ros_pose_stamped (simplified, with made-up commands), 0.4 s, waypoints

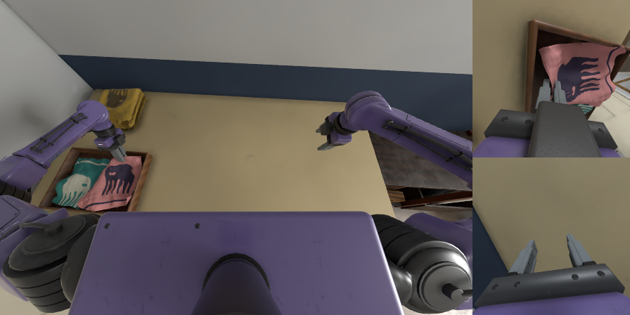R 414 -322 972, 20 -1 -98, -98 3 -20, 60. L 392 499 857, -41 3 -91, -91 7 41, 9. Base. Head 0 66. Camera 110 0 1485, 41 0 -91, 0 -100 0
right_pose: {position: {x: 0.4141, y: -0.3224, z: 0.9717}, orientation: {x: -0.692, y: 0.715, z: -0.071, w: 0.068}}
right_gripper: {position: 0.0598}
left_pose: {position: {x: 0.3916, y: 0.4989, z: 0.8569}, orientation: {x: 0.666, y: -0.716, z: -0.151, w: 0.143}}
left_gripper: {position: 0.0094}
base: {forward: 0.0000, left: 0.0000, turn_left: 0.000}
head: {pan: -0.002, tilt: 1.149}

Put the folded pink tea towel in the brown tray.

right_pose: {position: {x: 0.4141, y: -0.3226, z: 0.9716}, orientation: {x: -0.692, y: 0.715, z: -0.071, w: 0.068}}
left_pose: {position: {x: 0.3937, y: 0.4986, z: 0.8523}, orientation: {x: 0.669, y: -0.719, z: -0.137, w: 0.130}}
left_gripper: {position: 0.0063}
